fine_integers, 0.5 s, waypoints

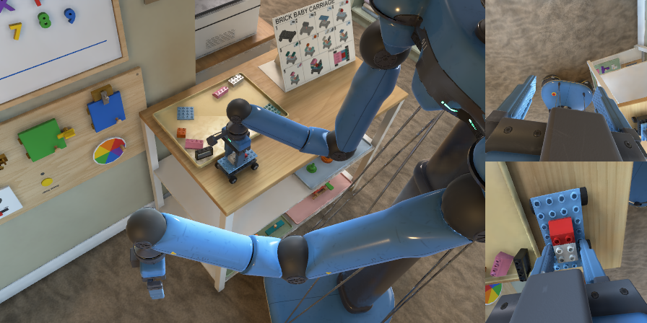R 379 -329 75, 0 0 -100, -51 86 0, 44. L 635 111 231, 0 0 -100, 0 -100 0, 94. Base. Camera 568 489 1155, -16 -59 -79, -98 15 8
37940,-32913,7450,-8283,30256,8,4355,63511,11058,23134,-31415,2,1,9400,0,0,0

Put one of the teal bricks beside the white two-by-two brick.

34200,-37386,11450,-8306,30302,13,7654,63500,11028,23121,-31415,2,3,9400,7,18,11
